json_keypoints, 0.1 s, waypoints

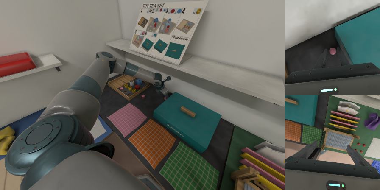R 410 -324 1147, 0 0 -100, 0 -100 0, 128. L 740 268 790, 45 -19 -87, -39 -92 0, 41. Base. Head 38 42. Camera 121 51 1377, 58 46 -67, 62 -79 0
{"right": {"points": [410.6, -323.8, 1266.9, 410.4, -249.7, 1147.0, 410.3, -397.7, 1146.8]}, "left": {"points": [685.4, 291.3, 894.1, 728.1, 240.0, 789.8, 752.0, 296.1, 789.8]}, "base": [0.0, 0.0, 0.000], "head": [0.663, 0.733]}

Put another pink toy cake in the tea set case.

{"right": {"points": [410.0, -322.9, 1267.3, 409.9, -248.8, 1147.4, 409.9, -396.8, 1147.2]}, "left": {"points": [685.4, 290.5, 892.5, 728.0, 239.7, 787.9, 752.0, 295.8, 788.2]}, "base": [0.1, 0.0, 0.000], "head": [0.645, 0.730]}
